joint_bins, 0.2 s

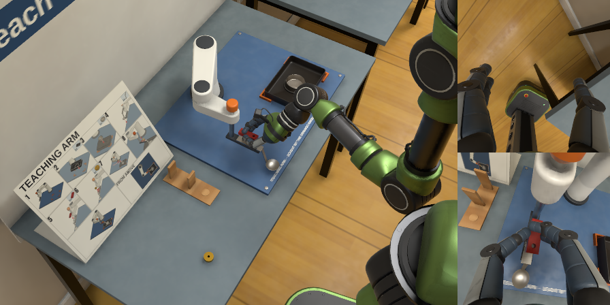R joints 35 -12 106 46 -86 30, 482 -352 913, 71 -13 -69, 6 -97 24, 5, tips 0 -13 145, 12 0 144, -12 17 147. L joints 32 15 75 46 -86 85, 551 403 867, 14 -3 -99, 51 -85 10, 126, tips 0 75 145, 12 -74 147, -12 -74 147. Torso joints 735. Base. Camera 248 507 2092, 18 -54 -82, -94 -33 1

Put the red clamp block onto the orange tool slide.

128 128 128 128 129 128 0 128 128 128 128 128 128 128 127 128 128 128 128 128 128 128 255 128 128 128 128 128 128 128 128 128 128 128 128 128
